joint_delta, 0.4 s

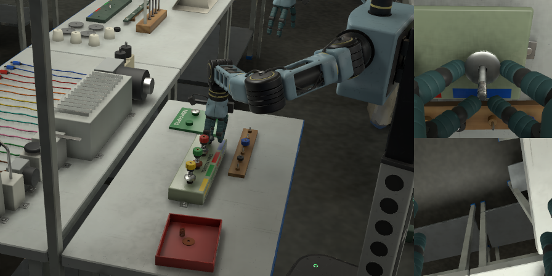R joints 112 55 -94 111 -73 98 148, 426 -205 284, 0 0 -100, 0 100 0, 112, tips 19 -66 131, 19 66 131, -19 66 131, -19 -66 131. L joints 71 68 -87 114 -103 79 -28, 419 282 64, 0 0 -100, 27 -96 0, 28, tips 19 22 131, 19 -23 131, -19 -9 128, -19 12 128. Torso joints 750. Base. Camera -331 1830 981, 40 -79 -47, -88 -48 6

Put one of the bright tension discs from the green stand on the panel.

R500500500501500500500500 L521510518516524532500501t500500500i500504499m500493502r500504502 B500500500
